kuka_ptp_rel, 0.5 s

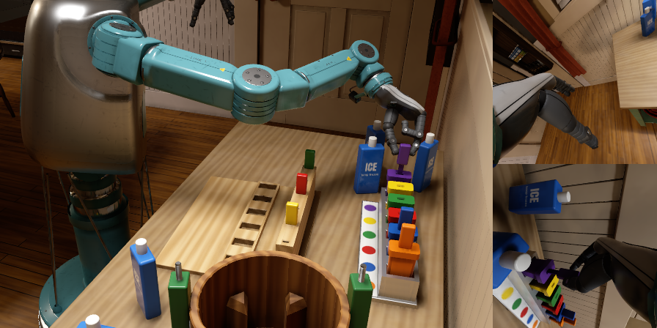R joints 87 40 -66 65 17 -94 28, 655 -494 164, -29 -63 -72, 90 -44 2, 10, tips 16 28 125, 15 61 126, 7 45 64. L joints 107 45 -52 141 84 -115 87, 398 173 303, 0 0 -100, -100 0 0, 96, tips 15 12 123, 21 -106 124, 4 -106 125. Torso joints 193. Base. Camera 67 -1277 628, 26 84 -48, 96 -29 0

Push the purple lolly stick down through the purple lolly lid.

R: PTP_REL {A1 -2.65, A2 -0.60, A3 -0.16, A4 -1.38, A5 -1.00, A6 2.30, A7 1.99}
R: GRIP(0.0)
L: PTP_REL {A1 -0.01, A2 -0.13, A3 -0.12, A4 -0.14, A5 -0.14, A6 0.00, A7 -0.05}
